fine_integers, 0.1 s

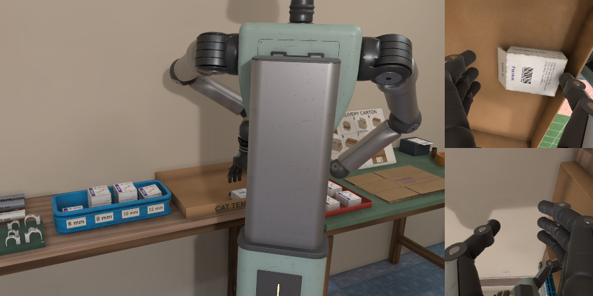R 540 89 977, 58 82 0, 0 0 -100, 49, tips 0 -34 145, 23 33 146, 0 33 147, -23 33 147. L 391 189 861, 10 7 -99, -74 -66 -12, 108, tips 0 64 145, 23 -62 147, 0 -62 147, -23 -62 147. Base. Camera -1098 -35 1488, 93 19 -30, 21 -98 2
54039,8895,97708,-15185,4786,-4833,4928,0,-3439,14507,2303,3273,14637,0,3259,14659,-2303,3291,14668,39129,18883,86098,-27651,12422,-913,10827,0,6434,14496,2303,-6176,14683,0,-6163,14672,-2303,-6176,14679,0,0,0

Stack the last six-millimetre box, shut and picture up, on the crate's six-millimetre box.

54058,8856,97705,-15187,4783,-4839,4975,0,-3456,14514,2303,3297,14638,0,3210,14653,-2303,3236,14664,39239,18932,85848,-27644,12427,-953,10845,0,6350,14498,2303,-6211,14676,0,-6211,14661,-2303,-6223,14668,-11,8,-3
